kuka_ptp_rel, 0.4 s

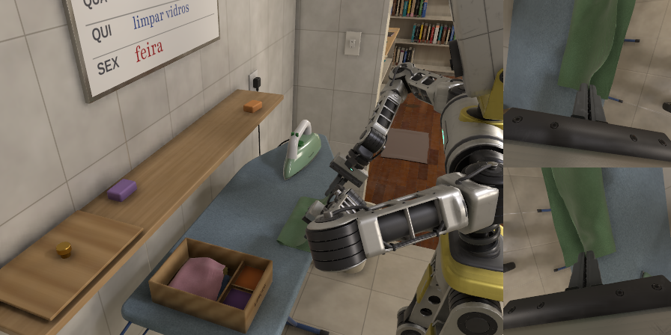R joints 86 62 -121 135 -152 49 6, 376 -161 928, 49 29 -82, 86 -6 50, 2. L joints 84 40 -116 128 30 -55 12, 390 59 927, 47 -34 -81, -86 5 -52, 2. Torso joints 485. Base. Camera 236 941 1653, 30 -81 -50, -94 -33 -2

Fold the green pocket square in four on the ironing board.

R: PTP_REL {A1 -3.73, A2 0.02, A3 0.10, A4 0.19, A5 -4.65, A6 0.44, A7 2.01}
R: GRIP(2.9)
L: PTP_REL {A1 -2.37, A2 -0.27, A3 -0.79, A4 0.22, A5 -2.73, A6 -0.66, A7 1.35}
L: GRIP(2.9)
